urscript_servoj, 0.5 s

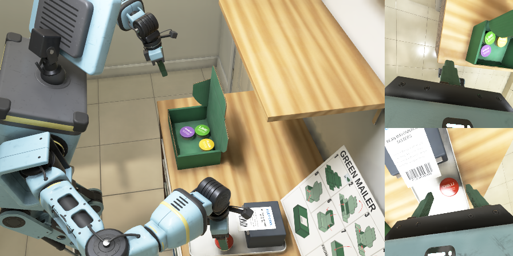R joints 124 65 -103 98 -95 77 -134, 539 -410 73, 20 -5 -98, -21 -98 0, 79. L joints 146 64 -113 124 -83 71 -122, 453 259 156, 26 -17 -95, -5 -99 16, 0. Torso joints 428. Base. Camera 325 -985 1188, 13 67 -73, 98 -18 1
servoj([2.1571, 1.1294, -1.7965, 1.7095, -1.6619, 1.3433, -2.3377]) # right
rq_move(73) # right
servoj([2.5490, 1.1122, -1.9770, 2.1718, -1.4555, 1.2320, -2.1363]) # left
rq_move(255) # left
set_torso([0.428])
set_base([0.000, 0.000, 0.0000])

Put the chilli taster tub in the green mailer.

servoj([2.0992, 1.1288, -1.8099, 1.7098, -1.6985, 1.2826, -2.3239]) # right
set_base([0.000, 0.000, 0.0001])
